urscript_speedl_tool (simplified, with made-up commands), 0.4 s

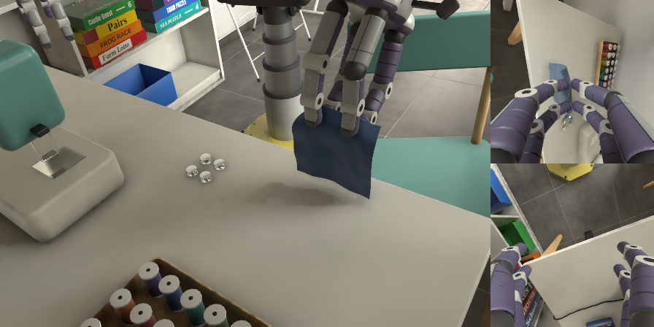R -597 382 1142, 0 100 0, 53 0 -85, 202, tips 29 -117 235, 29 116 235, -29 116 235, -29 -116 235. L 90 376 543, -39 76 -51, -47 -65 -60, 0, tips 29 8 236, 29 -16 236, -29 -12 235, -29 12 236. Camera 516, -8 64 77, 99 13 0

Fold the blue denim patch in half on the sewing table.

right: speedl(in_tool([0.000, 0.000, 0.000, 0.00, 0.00, 0.00]), a=5)
right: rq_move(0)
right: set_thumb([0.000, 0.000, 0.000])
right: set_index([0.000, 0.000, 0.000])
right: set_middle([0.000, 0.000, 0.000])
right: set_ring([0.000, 0.000, 0.000])
left: speedl(in_tool([0.000, 0.000, 0.000, 0.00, 0.00, 0.00]), a=5)
left: rq_move(255)
left: set_thumb([0.000, 0.000, 0.000])
left: set_index([0.000, 0.000, 0.000])
left: set_middle([0.000, 0.000, 0.000])
left: set_ring([0.000, 0.000, 0.000])
